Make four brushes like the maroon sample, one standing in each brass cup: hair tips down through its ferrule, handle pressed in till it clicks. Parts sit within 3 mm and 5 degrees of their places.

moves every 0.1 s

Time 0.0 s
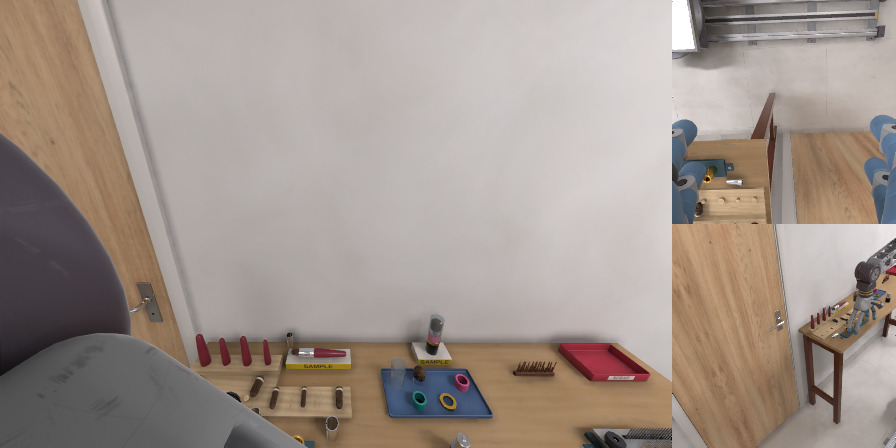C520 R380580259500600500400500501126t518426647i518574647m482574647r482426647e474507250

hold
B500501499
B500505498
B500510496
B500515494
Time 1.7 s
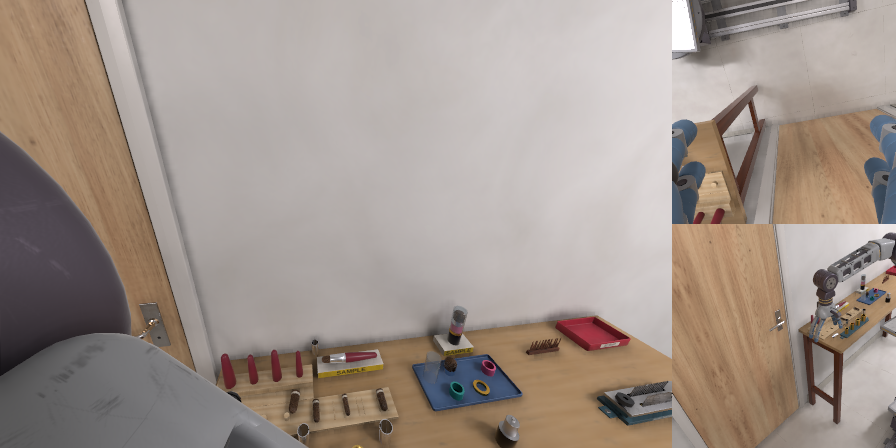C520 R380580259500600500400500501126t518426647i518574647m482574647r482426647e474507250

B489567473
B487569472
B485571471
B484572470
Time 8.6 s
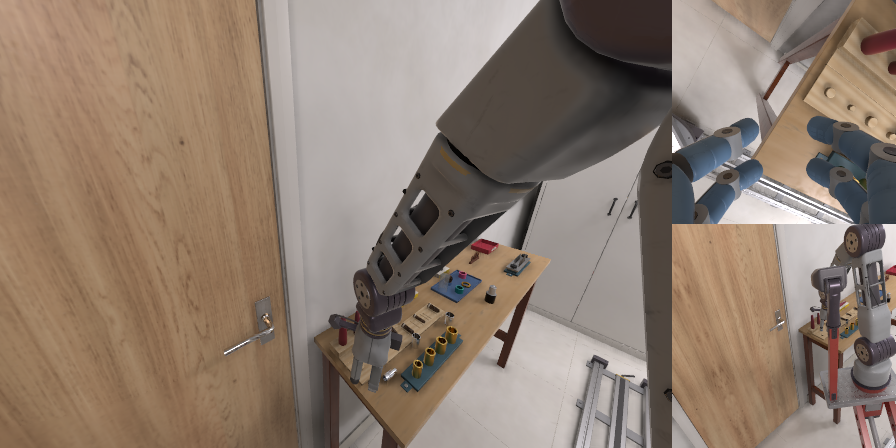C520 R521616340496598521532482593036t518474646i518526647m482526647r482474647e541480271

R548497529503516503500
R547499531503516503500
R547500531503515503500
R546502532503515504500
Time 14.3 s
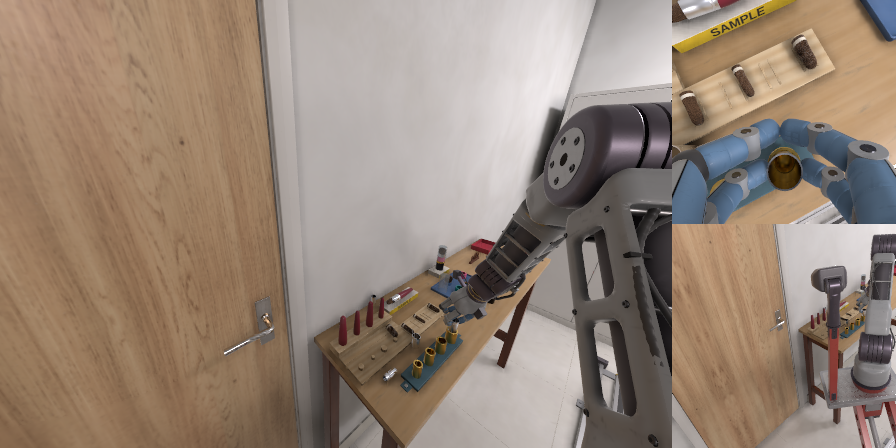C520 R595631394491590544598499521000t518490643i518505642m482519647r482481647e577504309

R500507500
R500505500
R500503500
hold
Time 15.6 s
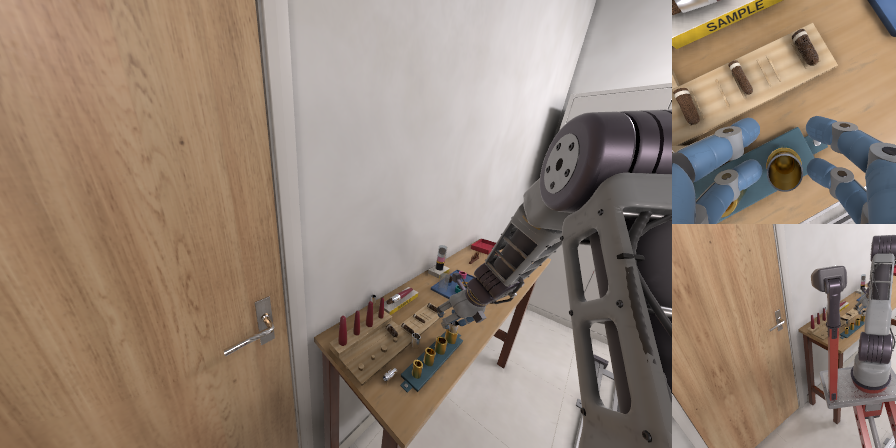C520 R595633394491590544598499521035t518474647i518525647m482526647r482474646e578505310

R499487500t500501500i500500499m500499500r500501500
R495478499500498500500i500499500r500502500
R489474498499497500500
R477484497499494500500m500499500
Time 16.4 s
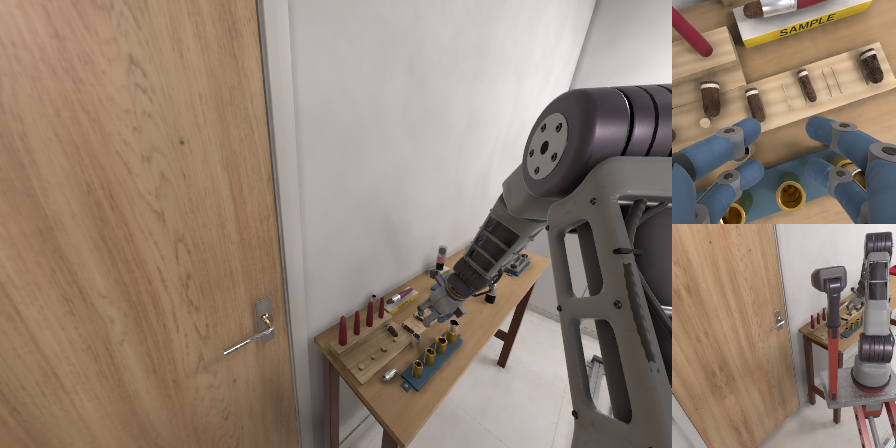C520 R575630391485591539593500537033t518475647i518524647m482525647r482475646e569500307

R462520496499491500500
R471515497499493500500
R482509497499495500500
R492504499
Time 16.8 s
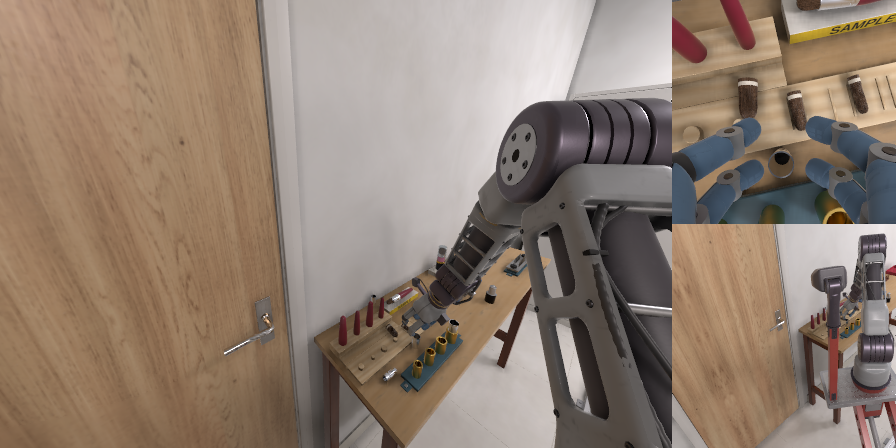C520 R564636389482592536589500546033t518475647i518524647m482525647r482475646e565503311

hold
hold
hold
R501507499
R501514498t500502500i500498500m500498500r500501500
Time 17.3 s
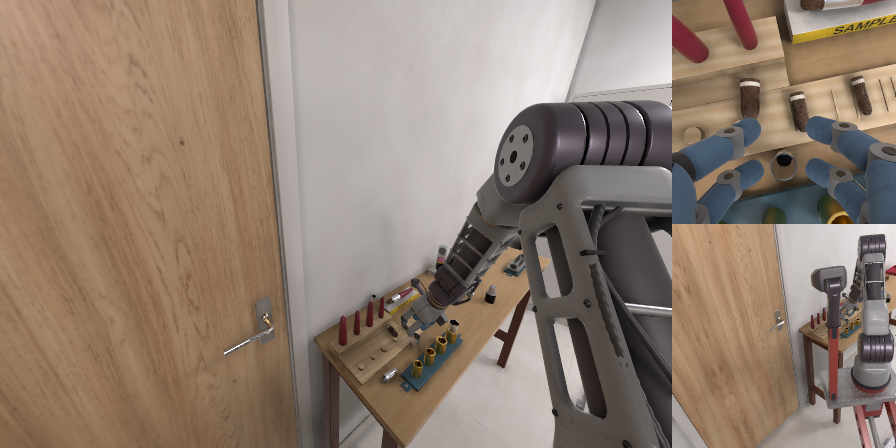C520 R564637390481591536589500546033t518475647i518524647m482525647r482475646e565503312

R500518498t500506500i500495500m500495500r500505500
R500516499t500509500i500491500m500492500r500508500
R500511500t500505500i500495500m500490500r500510500
Rt500506500i500495500m500495500r500504500
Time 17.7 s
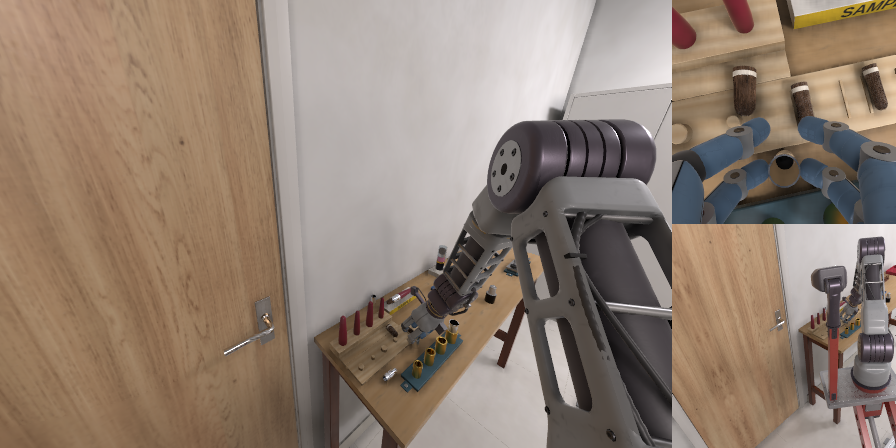C520 R564644389481592536589500546019t518483647i518518647m482519647r482481647e565507316

Rt500502499i500498499m500498499
Rt500505498i500493497m500493497r500506497
Rt500506497i500489496m500488495r500512495
Rt500507497i500489496m500487495r500513495
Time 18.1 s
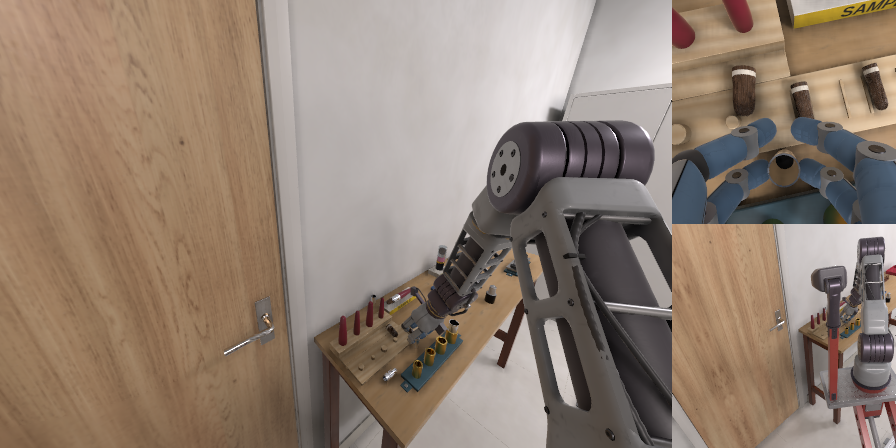C520 R564644389481591536589500546007t518488645i518511644m482518646r482482646e565507316

hold
R500499500t500502499
R500493500
R501486499
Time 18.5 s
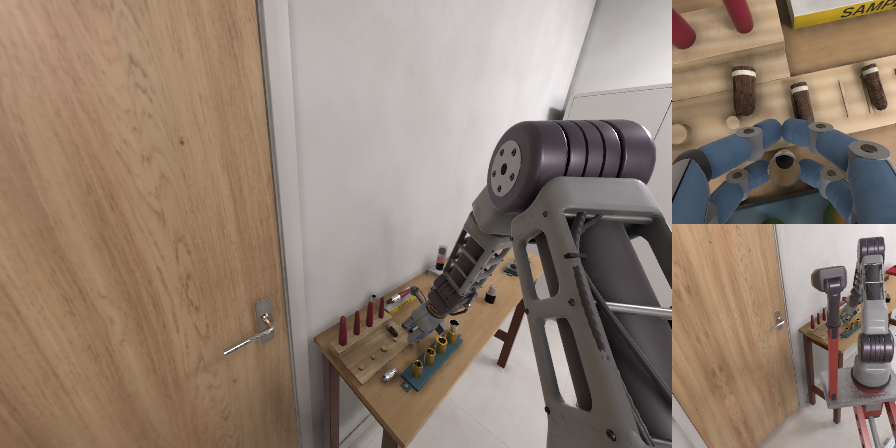C520 R564642389481591536589500546000t518492643i518506643m482517646r482483646e565506315

R507476497500501500500
R515468495500502500500
R525467492500504500500
R533473490500505500500
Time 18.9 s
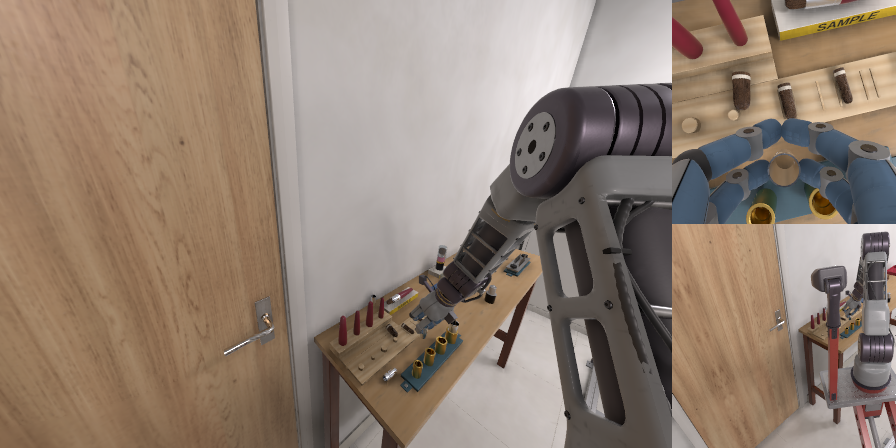C520 R570631387483591537590500543000t518492643i518506643m482517646r482483646e567499307

R532482490500505500500
R525490491
R515502495499502500500
R508509498
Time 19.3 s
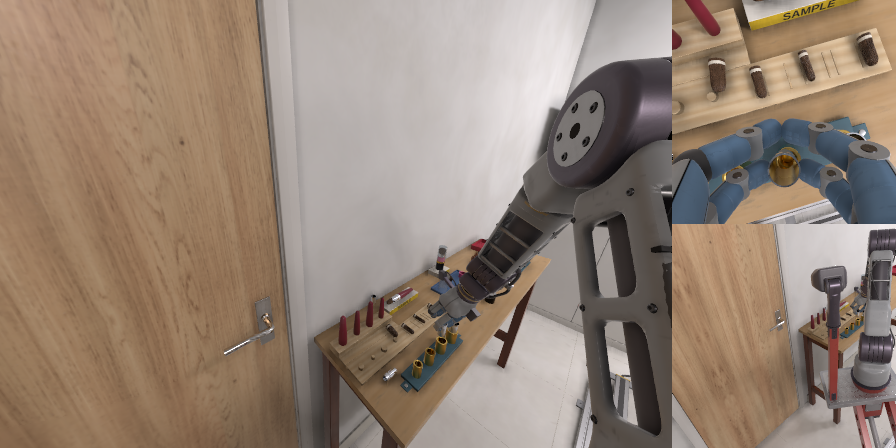C520 R581626384484591537592500538000t518492643i518506643m482517646r482483646e571497302

R502508500
hold
hold
R501503499
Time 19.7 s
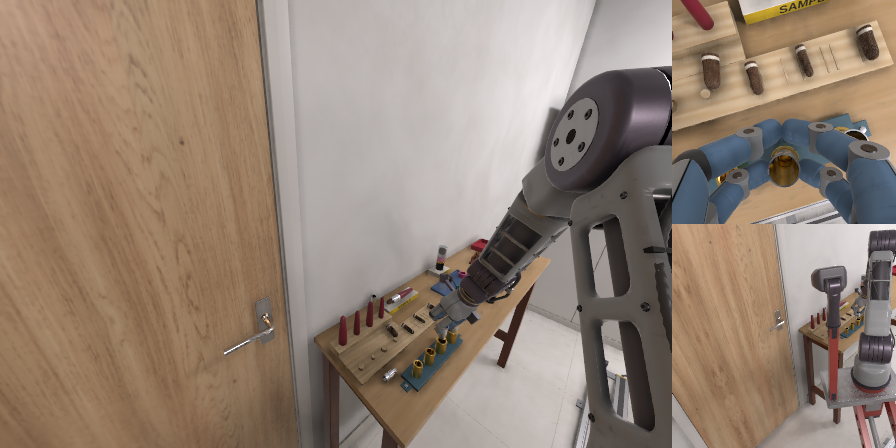C520 R581628384484592537593500538000t518492643i518506643m482517646r482483646e571498303

R501507498501500500500
R501508498
R500508499
R500507500
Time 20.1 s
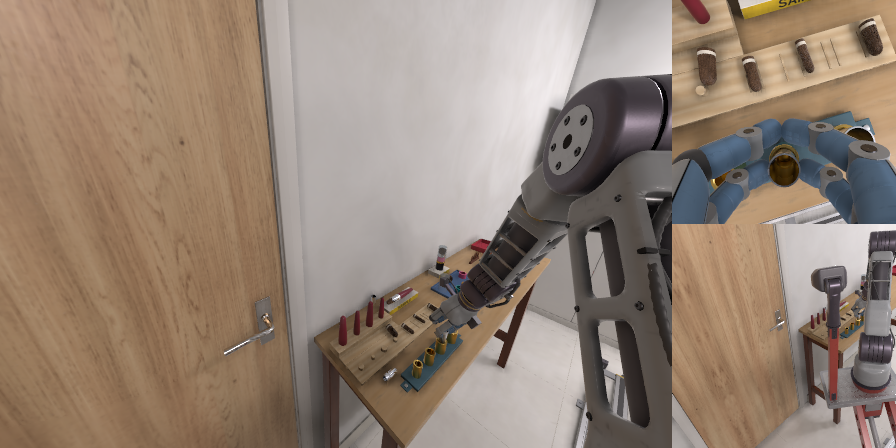C520 R582631383484591538593500538000t518492643i518506643m482517646r482483646e572499304

R500507500
R500506500
R500506500
hold
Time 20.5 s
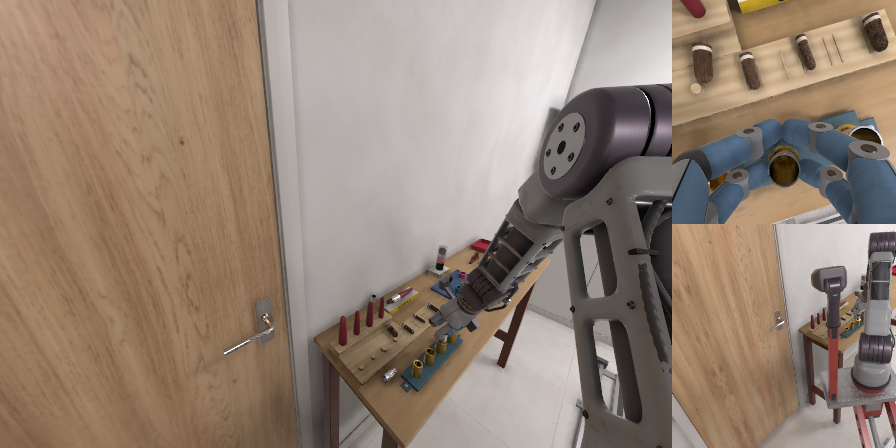C520 R582634383484591538593500538000t518492643i518506643m482517646r482483646e573500306

R500501500
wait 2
R500501500t500499500i500501500m500489496r500510496
Rt500493502i500508502m500496498r500503498
R500501500t500486503i500516504m500504500r500496500
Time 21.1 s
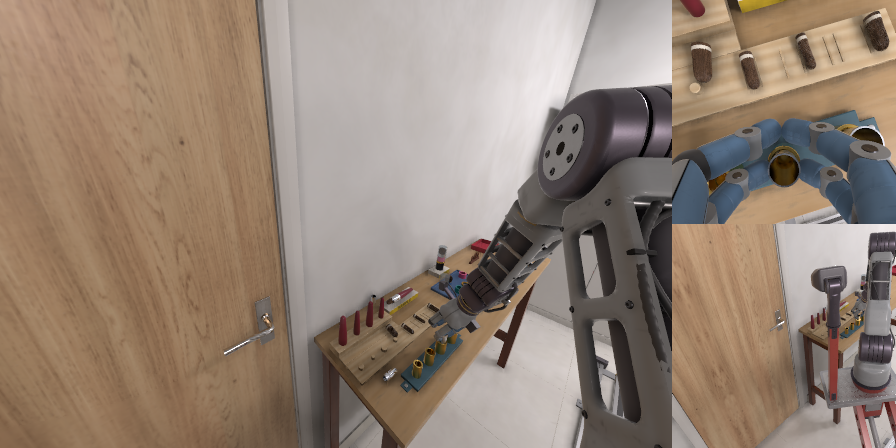C520 R582634383484591538593500538002t518490644i518507643m482517646r482482646e573501306

Rt500485503i500517504m500507501r500493501
Rm500508501r500493501
R500499500m500505501r500495501
R500492500t500499500m500502500r500498500
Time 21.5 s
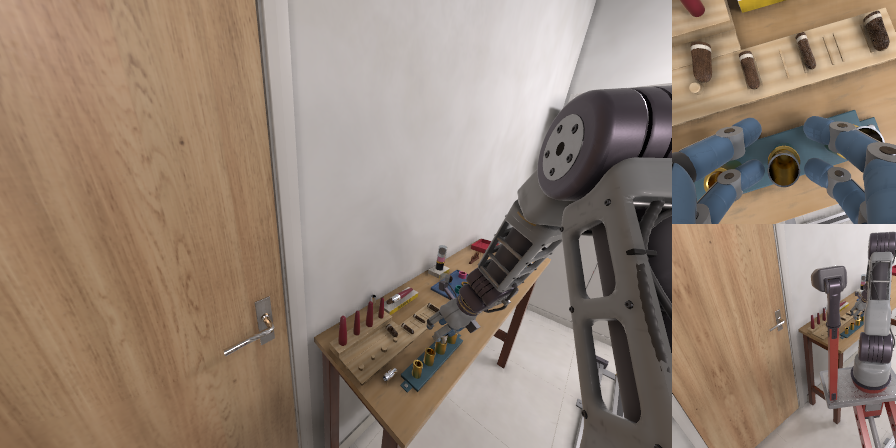C520 R582634383484591538593500538032t518475647i518523647m482525647r482475647e573501306

R499483499500499500500t500502500i500498500m500497500r500502500
R495475497500495499500i500499500m500498500
R491473495500491498500t500504498i500493498m500494498r500506498
R487480494500486496500t500501500i500498500m500498500r500501500
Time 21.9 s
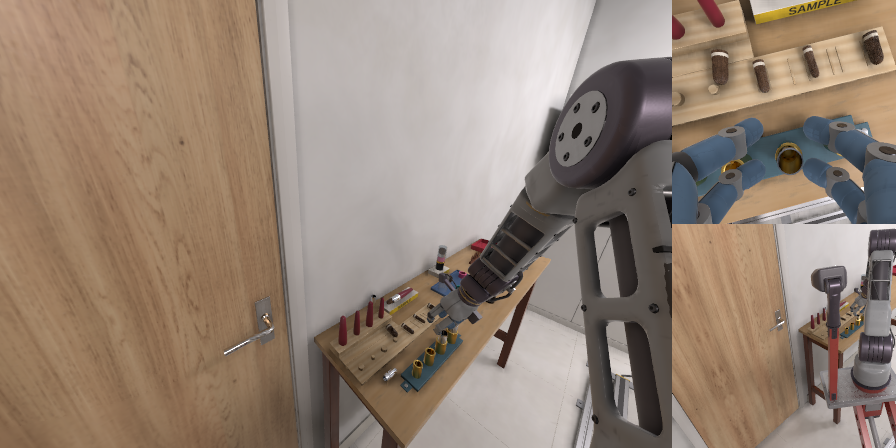C520 R580625382483591537590499544028t518478646i518522647m482522647r482478646e570496301

R484491492500483495500i500499500
R482501491499481495500t500502500i500497499m500496499r500503500
R482505490500481495500t500501500i500499500m500499500r500500501
R482507491500481495500i500499500m500498500r500501500
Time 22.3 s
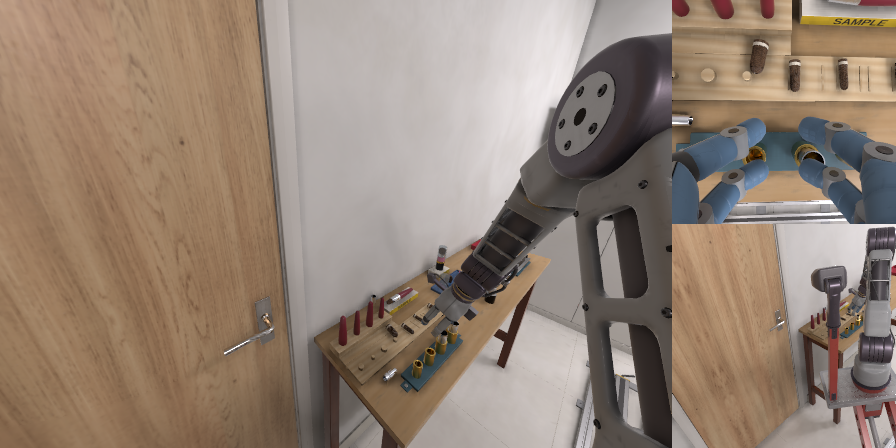C520 R572624378481593532575493566023t518479646i518519646m482519646r482480646e567494299

R482507491500481494500t500504499i500494499m500494499r500506498
R483507491500481494500t500500501i500500501m500500501r500501500
R482507491500482495500t500503499i500496499m500496499r500506499
R482507491500482495500t500499501i500504501m500503501r500498501
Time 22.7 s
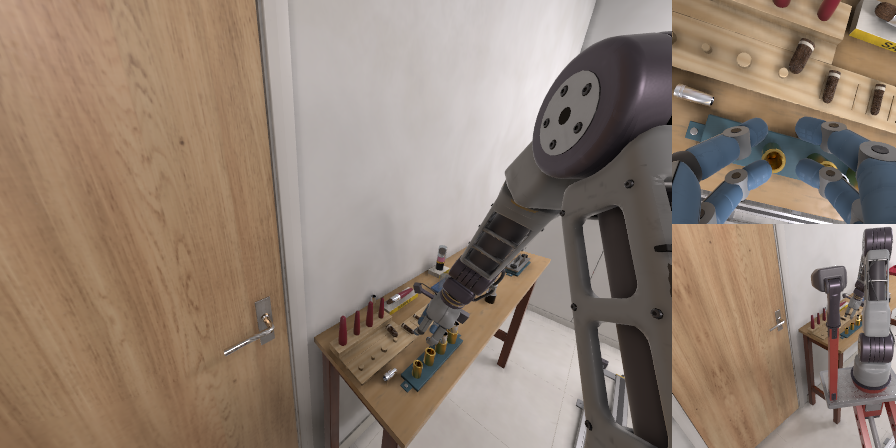C520 R565627374481594527553487584020t518481646i518517646m482517646r482482646e564494300

R482507491500481495500m500503500
R482507491500481495500
R482507491499482495500
R482507490499481494500
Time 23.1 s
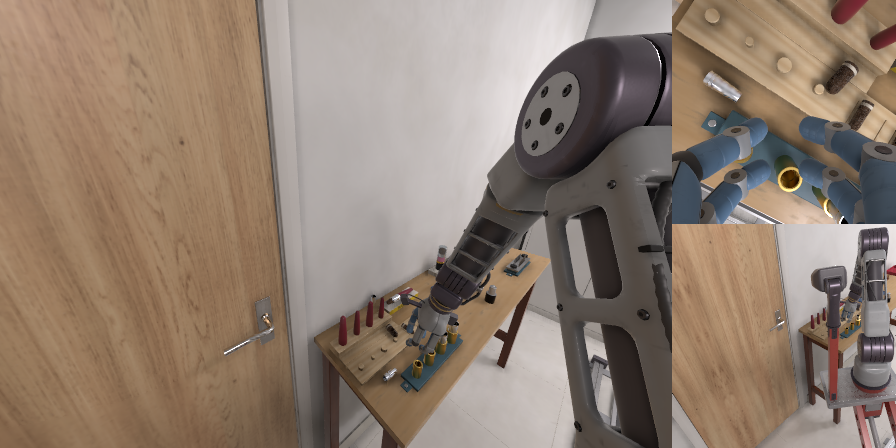C520 R557630370481596522528484595023t518480647i518520647m482519646r482481646e560494301

R482507490500481494500
R482507491500481495500
R482507491500482495500
R482507491500482495500
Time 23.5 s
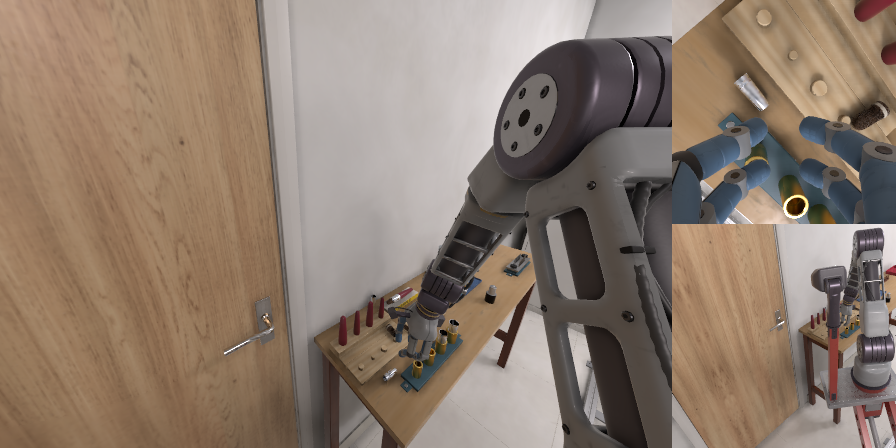C520 R550633366484597517499483599023t518480647i518520647m482520646r482481646e555494302

R482507491500481495500
R482507491500481495500
R482507490500481495500
R482507490500481495500
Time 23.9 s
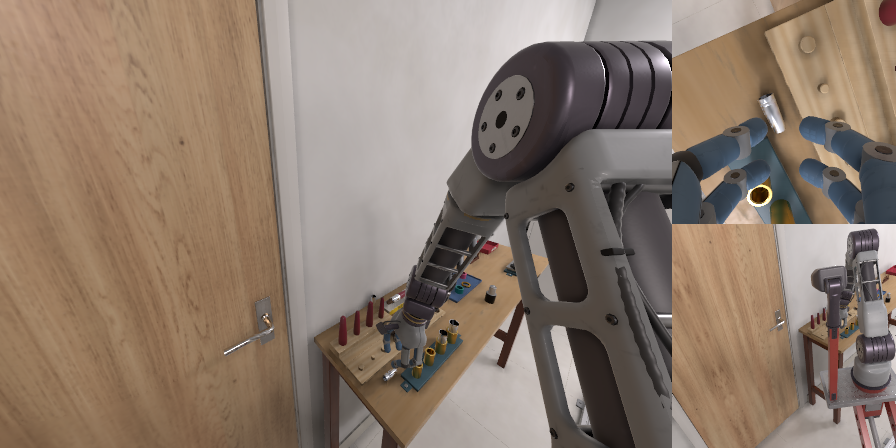C520 R542636362487598513471484594023t518480647i518520647m482520646r482481646e550494303

R482508491500482494500
R483509491500483495500
R484512492500484496500
R490515495500489497500
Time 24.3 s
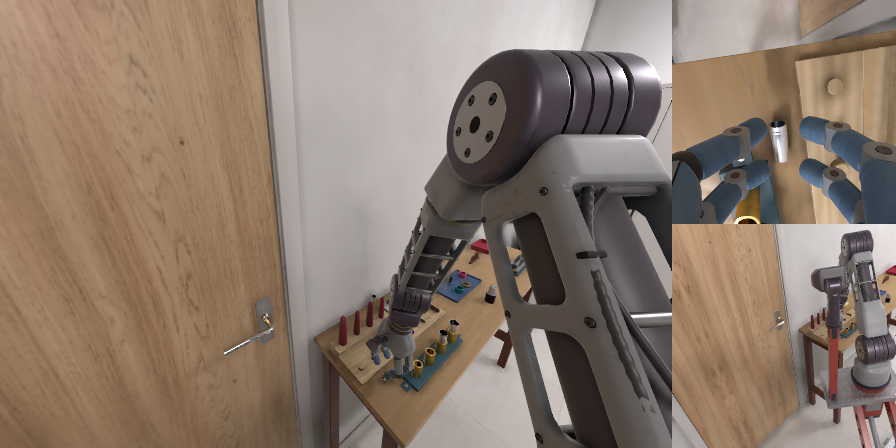C520 R535640358492599511447487584023t518480647i518520647m482520646r482481646e545496304

R494516497500494498500
R498510499
hold
R500500500
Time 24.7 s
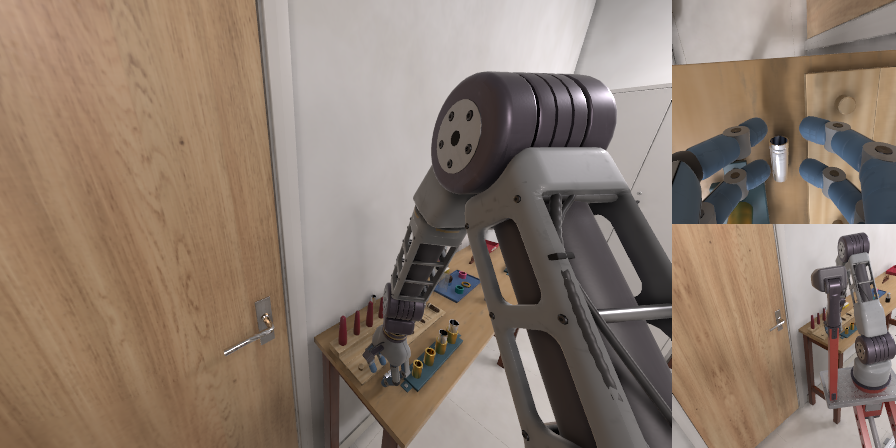C520 R534644357493599510442488581023t518480647i518520647m482520646r482481646e543498307

hold
R500501500
R501504499
R501508499500499500500
R501511499
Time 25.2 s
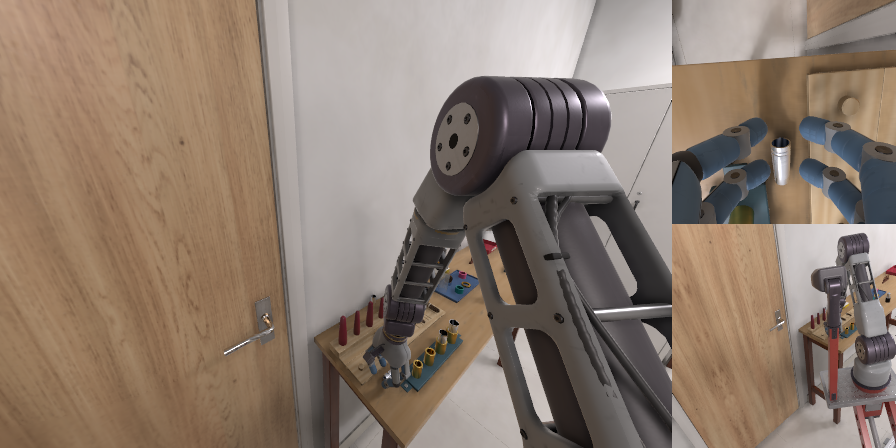C520 R534646357493599510442488581023t518480647i518520647m482520646r482481646e543499308

R501513499
R501512499
R500510499t500503500i500498500m500499500r500501500
R500506500t500506500i500495500m500495500r500504500
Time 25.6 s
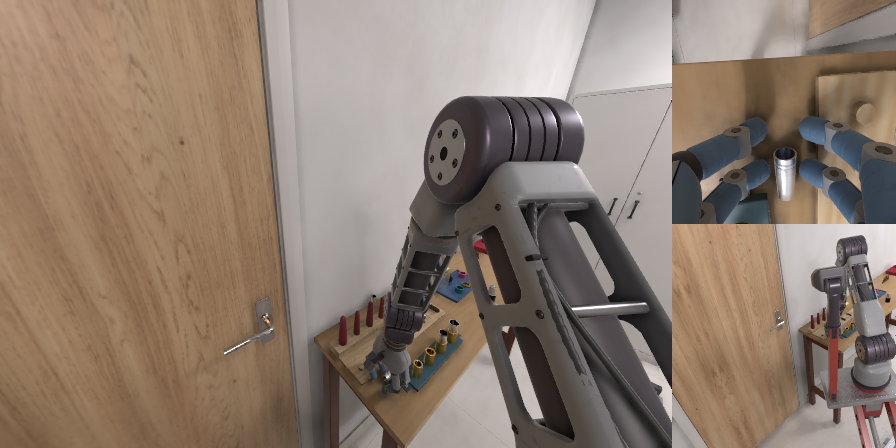C520 R534651356493599510442488580023t518481647i518520647m482520646r482481646e543502312

R499502501m500492500
Rt500505500i500495500m500496500r500504500
Rt500505500i500495500m500495500r500505500
Rt500501500i500497500m500499500r500501500
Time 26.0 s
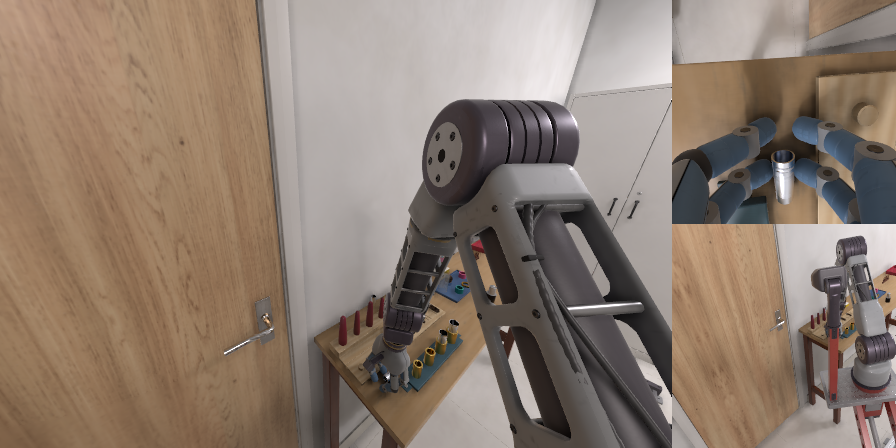C520 R534651357493599510442488580010t518488647i518514647m482515647r482484647e543502312

Rt500502498i500496498m500494498r500505498
Rt500505497i500492496m500489495r500510496
Rt500508497i500489495m500486494r500513495
hold
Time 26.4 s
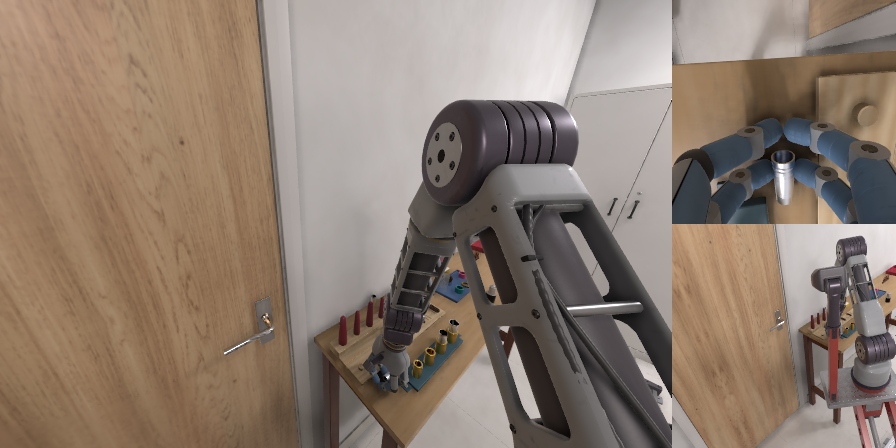C520 R534651357493599510442488580000t518493644i518507644m482514646r482485646e543502312

R500499500t500503499i500495498
R500492500
R501483500499500501500
R503469500498501504500t500497501i500504502m500496499r500504499
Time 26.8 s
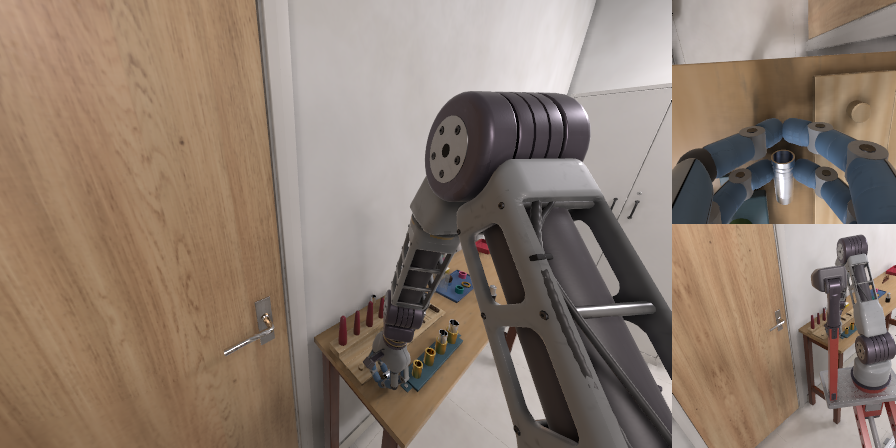C520 R534648357492599510442488580000t518493644i518506644m482513646r482485646e543500310

R506461501497502507500
R509463501496504512500i500503501
R511473503494505515500t500502499i500497499m500491497r500509497
R512483503494505517500t500505497i500492496m500486494r500513494
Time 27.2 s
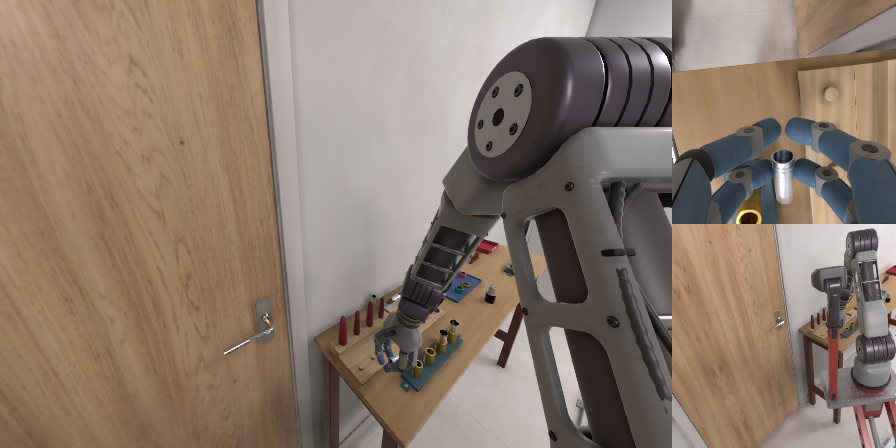C520 R537634357478597505448484584002t518491645i518509645m482514647r482484646e551494302

R511489503494505518500r500513495
R512494502494505518500
R512496502493505517500t500497502i500504502m500496499r500504499
R512497502493505517500
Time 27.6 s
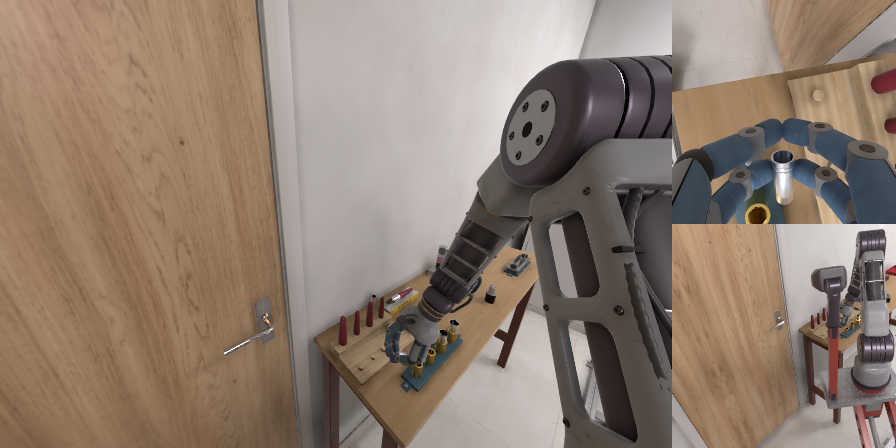C520 R541630358454589499459480589000t518493644i518506644m482513646r482485646e561497305

R512496502494505517500
R512496502494505518500t500502499i500497499m500491497r500509497
R511497501494505518500t500506497i500492496m500486494r500513495
R512498502494506517500
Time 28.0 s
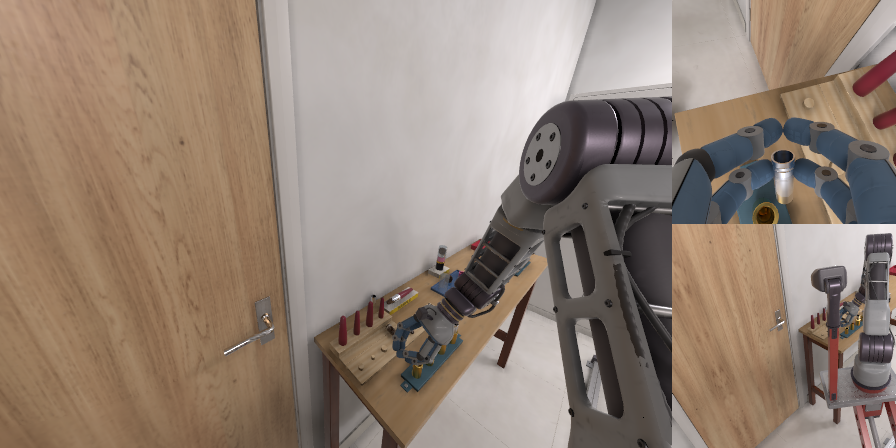C520 R545628358433574495471480594000t518493644i518506644m482514646r482485646e572503310

R512497502494506517500t500503498
R512497502494505517500t500497501i500504501m500496498r500504498
R511497501494505518500m500496499r500504499
R511497501493505518500
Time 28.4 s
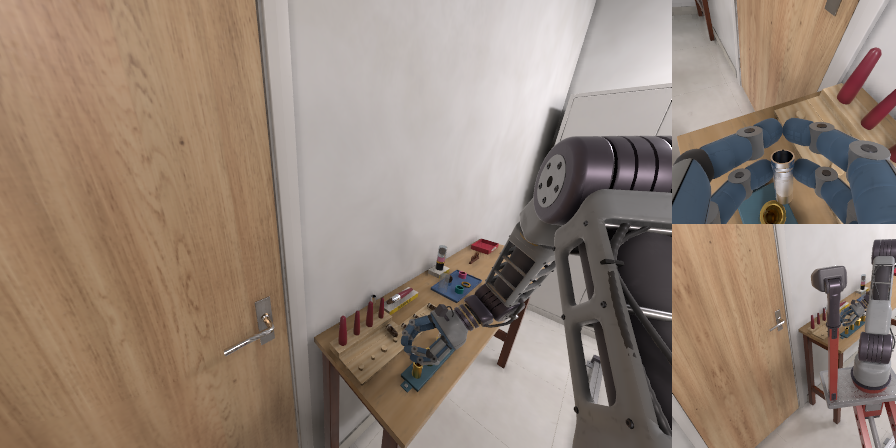C520 R550626359416555496484483597001t518491645i518508644m482514646r482484646e582512315

R511498501493505517500t500502500i500497500m500491497r500509497
R511498502494505517500t500505498i500492497m500487495r500514495
R511497501494505517500t500505498
R511497501494505518500
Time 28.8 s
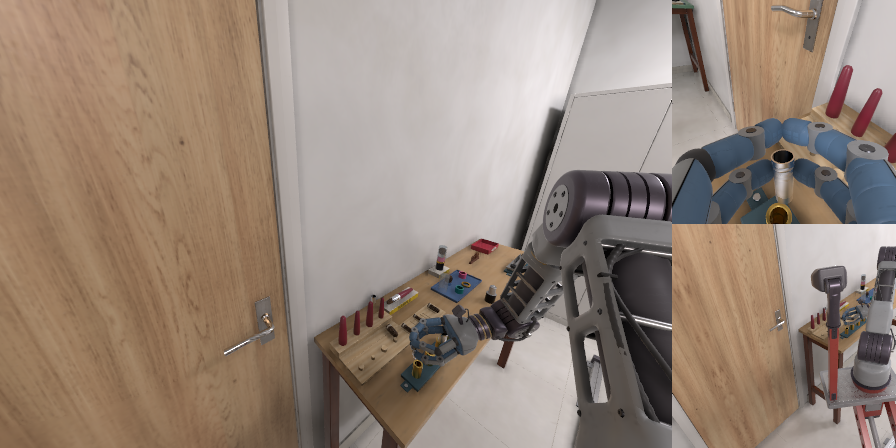C520 R554624360405532498494489599000t518493644i518506643m482513646r482485646e592522319

R510498501494506517500t500497501i500504501m500496498r500504498
R510501501494505516500
R508504501495504514500
R505510501497503510500t500502499i500498499m500491497r500509497
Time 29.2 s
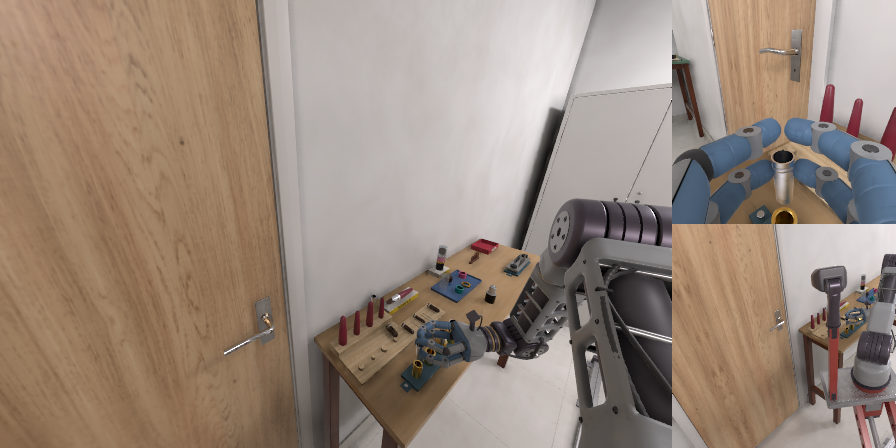C520 R558623361400509503503498600002t518490645i518509644m482514646r482484646e599533322

R502513500498502506500t500506498i500493497m500487495r500513495
R501509500
hold
R500500500t500497501i500504502m500496499r500504499
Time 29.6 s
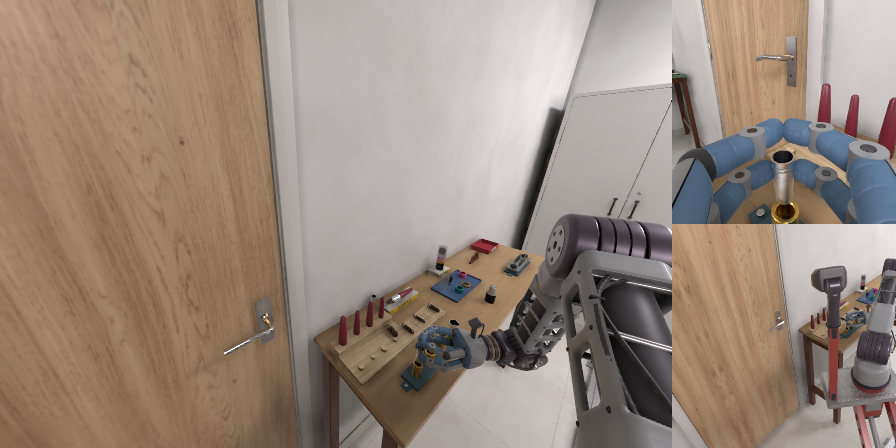C520 R559627361400504505505500600000t518494644i518506643m482513646r482485646e601538324

hold
Rt500497501
Rt500502499i500496499m500490496r500510497
Rt500505498i500492497m500487495r500513495
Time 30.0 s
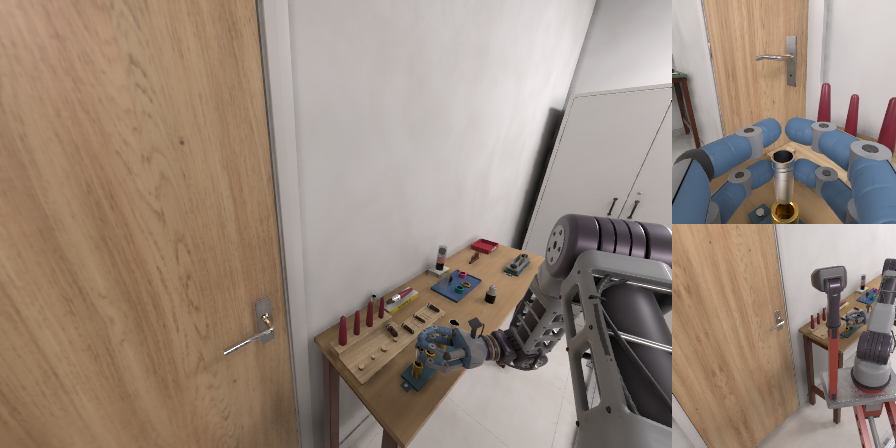C520 R559627361400504505505500600000t518492645i518508644m482514646r482484646e601538324

Rr500513495
hold
Rt500498501i500503501m500494498r500506498
R501503500t500497501i500504501m500496499r500504499
R501506500499500500500
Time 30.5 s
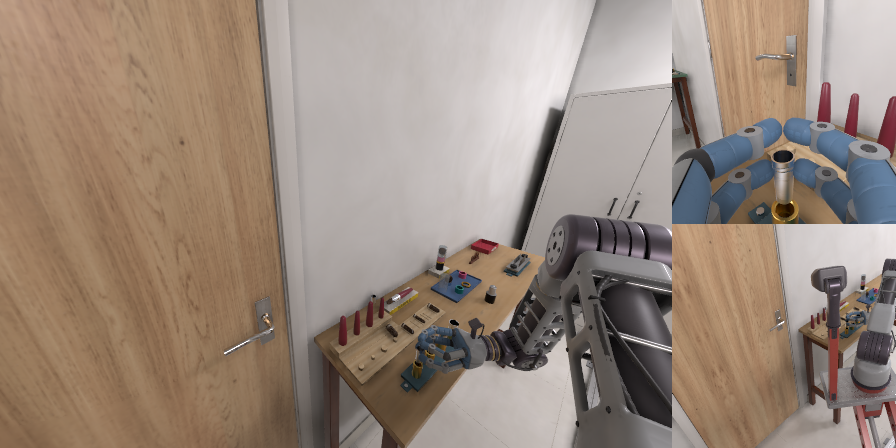C520 R559628361400504505505500600001t518491645i518508645m482514647r482484646e601538324

R501509500t500502499i500497499m500490496r500510497
R501508500t500505498i500492497m500487495r500513495
R501508501t500505498r500513495
R500507501m500487495
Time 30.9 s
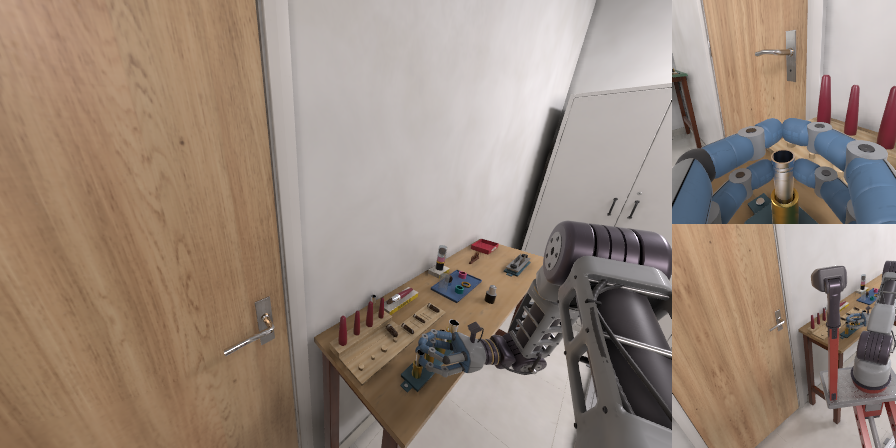C520 R560631361400504505505500600000t518493644i518506644m482513646r482485646e602541325

R500507500t500497501i500504501m500496498r500504498
R500506500
R500504500
Rt500503499i500497499m500490497r500510497
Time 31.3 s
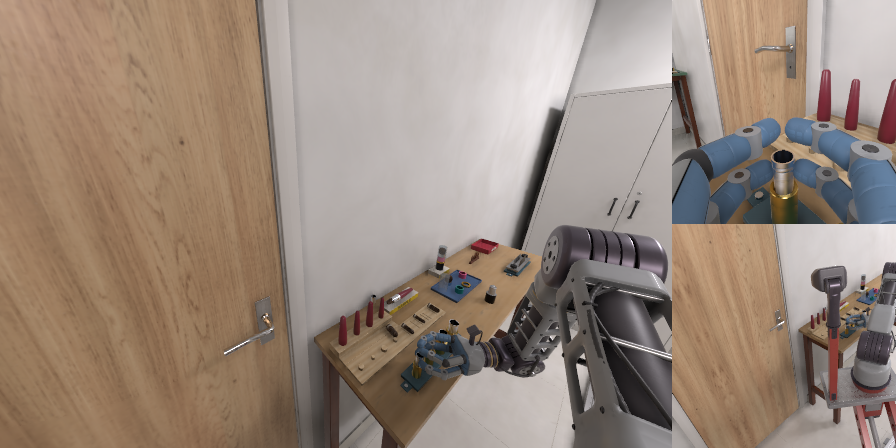C520 R559633361400504505505500600003t518490645i518509644m482514646r482484646e603544326

Rt500506498i500493497m500487495r500513496
Ri500493497m500487495r500513495
Rt500502499i500496498m500488495r500512496
Rt500497501i500504502m500496499r500504499
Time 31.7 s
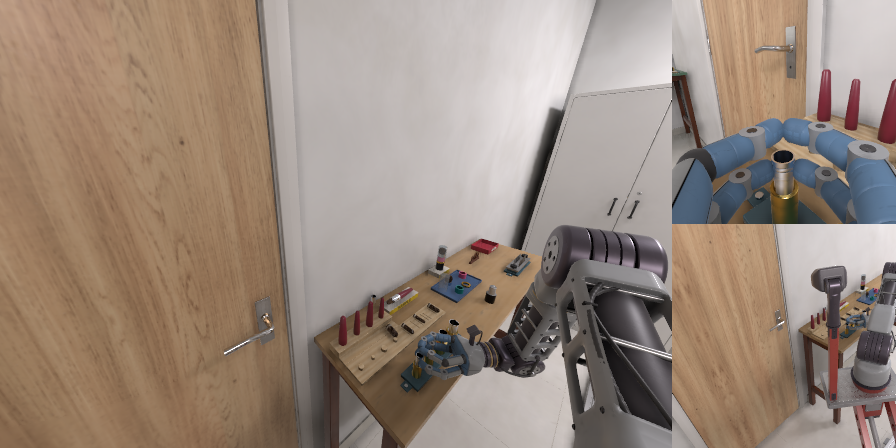C520 R559633361400504505505500600000t518493644i518506643m482513646r482485646e603543326

R500501500t500496501m500497499r500503499
Rt500493501i500508502m500501499r500500499
R500501500t500489502i500511502m500505500r500496500
Rt500489501i500511501m500507500r500495500
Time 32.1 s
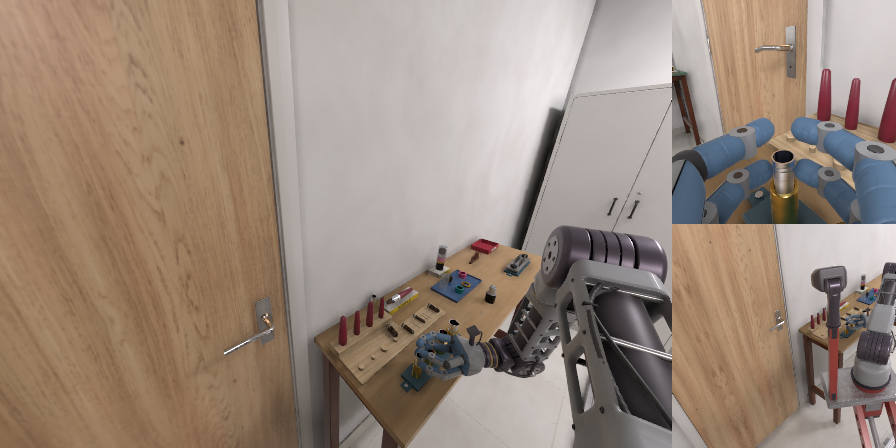C520 R559633361400504505505500600016t518483646i518515646m482517646r482482646e603544326

Ri500508501m500507501r500495501
Rt500497500m500504500
R500497500
R500489500
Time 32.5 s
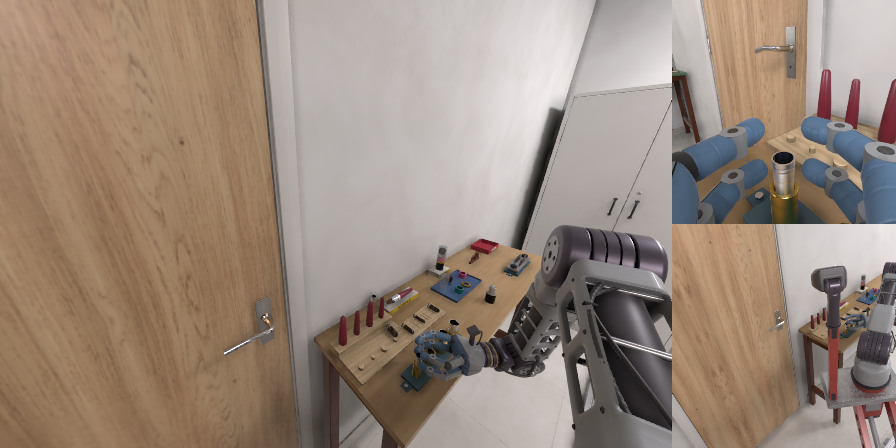C520 R559633361400504505505501600027t518478646i518521647m482522646r482478647e603543326

R499481502502498499500t500499500i500501500m500501500
R499477507505496497500
R498480512508493495500i500501500
R496487516511490494500
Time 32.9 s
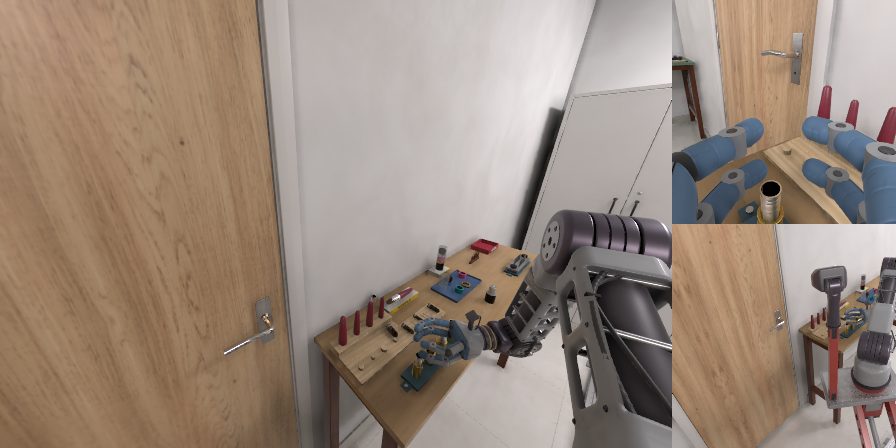C520 R559624364400509498497492600028t518478646i518522647m482522646r482478647e599536325

R495494519513489493500
R496497519514488493500
R496498518513488493500
R495499519513488493500
